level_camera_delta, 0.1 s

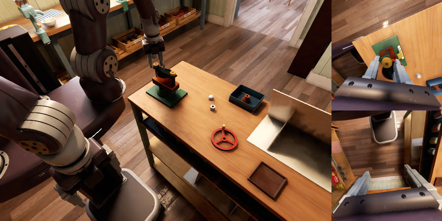R -191 428 161, 0 100 0, 66 0 75, 94. L -86 520 778, 0 100 0, 97 0 22, 41. Base. Camera 693, -5 75 66, 100 7 0

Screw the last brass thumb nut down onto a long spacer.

R500500500500500500500 L500499500500500500499 B500500500
